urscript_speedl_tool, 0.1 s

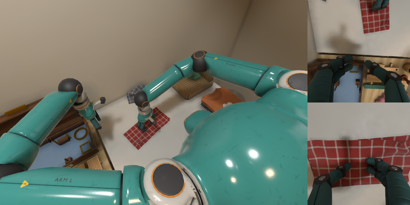R -89 727 400, 0 100 -1, -72 0 -69, 36, tips 0 -27 146, 12 26 146, -12 26 146. L -304 570 333, 0 100 0, 54 0 -84, 27, tips 0 23 145, 12 -22 146, -12 -22 147. Base. Camera 1545, -6 79 61, 100 8 0

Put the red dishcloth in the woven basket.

speedl(in_tool([0.000, 0.000, 0.000, 0.00, 0.00, 0.00]), a=5) # right
rq_move(191) # right
set_thumb([0.000, 0.051, -0.010]) # right
set_index([0.000, -0.048, -0.005]) # right
set_middle([0.000, -0.041, -0.002]) # right
speedl(in_tool([0.000, 0.000, 0.000, 0.00, 0.00, 0.00]), a=5) # left
rq_move(199) # left
set_thumb([0.000, 0.000, 0.000]) # left
set_index([0.000, 0.000, 0.000]) # left
set_middle([0.000, 0.000, 0.000]) # left
set_base([0.000, 0.000, 0.00])
